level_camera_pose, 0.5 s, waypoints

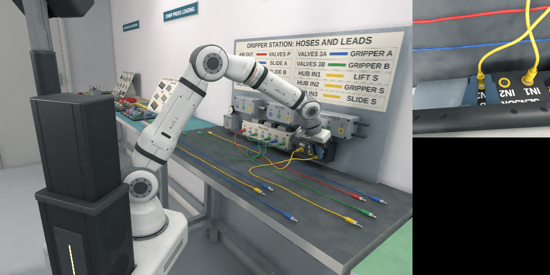R 433 339 898, 41 87 28, -56 0 83, 11. Base. Camera 408, 1 30 95, 100 -2 0
R608585474541587528444500583011 B500500500

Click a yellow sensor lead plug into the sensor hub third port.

R608585475541587528444500583021
